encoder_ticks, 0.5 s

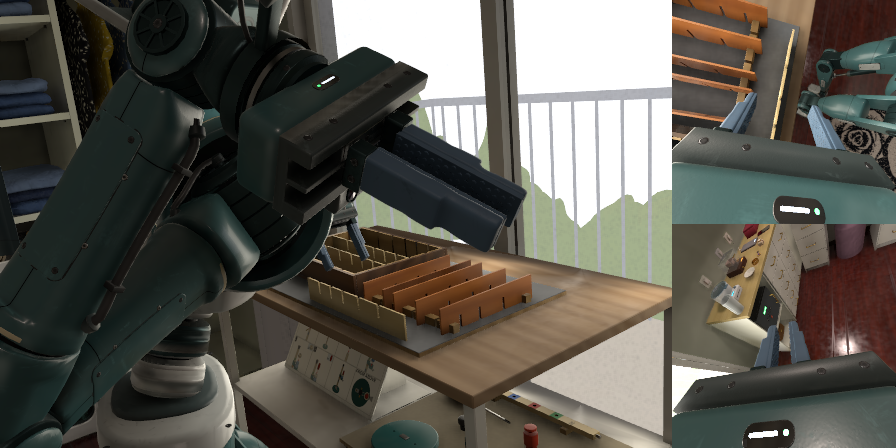R joints 117 146 -51 138 -100 90 44, 124 -575 404, 59 -65 -48, -81 -53 -26, 15. L joints 55 105 -74 134 -66 49 -57, 290 290 133, 16 -54 -83, -96 -29 0, 72. Torso joints 388. Base. Camera -31 -857 479, 25 94 -23, 95 -28 -11
3374,3705,1464,3614,914,3072,2553,15,2673,3240,1211,3572,1295,2601,1395,72,388,0,0,2048

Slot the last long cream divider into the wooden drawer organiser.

3374,3705,1464,3614,914,3071,2553,15,2638,3212,1176,3555,1254,2554,1386,22,388,0,0,2048
